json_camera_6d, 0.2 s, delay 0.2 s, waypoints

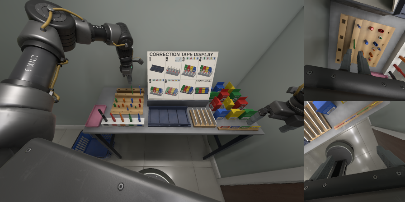R 478 103 422, 0 65 76, 96 21 -18, 110. L -147 -135 691, 0 65 76, -1 76 -65, 16. Camera 597, 0 -65 -76
{"right": {"position": [0.478, 0.103, 0.422], "rotation": [0.273, -0.729, 0.627, 0.962, 0.207, -0.178], "gripper": 0.110}, "left": {"position": [-0.147, -0.135, 0.691], "rotation": [1.000, 0.007, -0.004, -0.008, 0.757, -0.654], "gripper": 0.016}}

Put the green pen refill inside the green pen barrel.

{"right": {"position": [0.478, 0.103, 0.422], "rotation": [0.273, -0.729, 0.627, 0.962, 0.207, -0.179], "gripper": 0.110}, "left": {"position": [-0.146, -0.127, 0.701], "rotation": [1.000, 0.005, -0.012, -0.011, 0.756, -0.654], "gripper": 0.016}}
